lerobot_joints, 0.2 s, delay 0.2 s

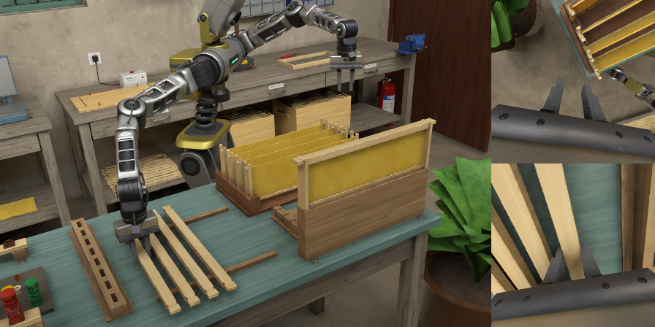R joints 108 116 -132 53 -81 65 -17, 45 -737 26, 0 0 -100, -70 -71 0, 25. L joints 119 3 -121 61 -50 82 142, 525 24 302, 0 0 -100, -100 -9 0, 30. Torso joints 451. Base. Camera 682 -1690 801, -28 86 -42, 96 28 -6
{"right_j1.pos": 108.4, "right_j2.pos": 116.5, "right_j3.pos": -132.1, "right_j4.pos": 53.2, "right_j5.pos": -80.9, "right_j6.pos": 64.8, "right_j7.pos": -17.4, "right_grip.pos": 23, "left_j1.pos": 118.8, "left_j2.pos": 3.0, "left_j3.pos": -121.5, "left_j4.pos": 60.6, "left_j5.pos": -50.3, "left_j6.pos": 82.0, "left_j7.pos": 141.6, "left_grip.pos": 28, "t1.pos": 450.7, "forward.pos": 0.0, "left.pos": 0.0, "turn_left.pos": 0.0}

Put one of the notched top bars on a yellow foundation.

{"right_j1.pos": 100.8, "right_j2.pos": 118.0, "right_j3.pos": -123.3, "right_j4.pos": 59.1, "right_j5.pos": -81.9, "right_j6.pos": 67.0, "right_j7.pos": -14.8, "right_grip.pos": 0, "left_j1.pos": 118.9, "left_j2.pos": 3.0, "left_j3.pos": -121.5, "left_j4.pos": 60.7, "left_j5.pos": -50.3, "left_j6.pos": 82.0, "left_j7.pos": 141.6, "left_grip.pos": 28, "t1.pos": 450.7, "forward.pos": 0.0, "left.pos": -0.1, "turn_left.pos": 0.0}
